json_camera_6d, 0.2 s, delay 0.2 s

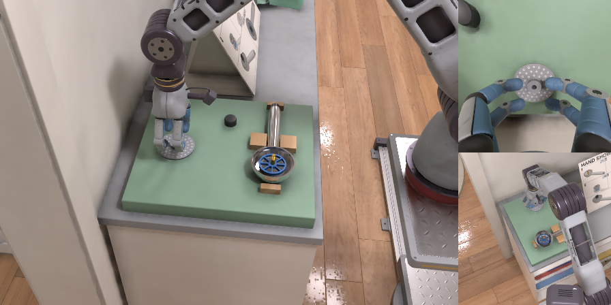R -116 -29 1045, -1 70 71, -10 71 -70, 31, tips 18 -24 131, 18 23 131, -18 24 131, -18 -24 131. Camera 785, 2 -70 -71
{"arm": {"position": [-0.116, -0.029, 1.045], "rotation": [0.995, 0.075, -0.059, -0.095, 0.709, -0.698], "gripper": 0.031, "thumb": [0.018, -0.024, 0.131], "index": [0.018, 0.023, 0.131], "middle": [-0.018, 0.024, 0.131], "ring": [-0.018, -0.024, 0.131]}}

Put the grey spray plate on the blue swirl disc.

{"arm": {"position": [-0.115, -0.016, 1.059], "rotation": [0.995, 0.074, -0.060, -0.095, 0.709, -0.698], "gripper": 0.022, "thumb": [0.018, -0.020, 0.131], "index": [0.018, 0.017, 0.131], "middle": [-0.018, 0.017, 0.131], "ring": [-0.018, -0.017, 0.131]}}
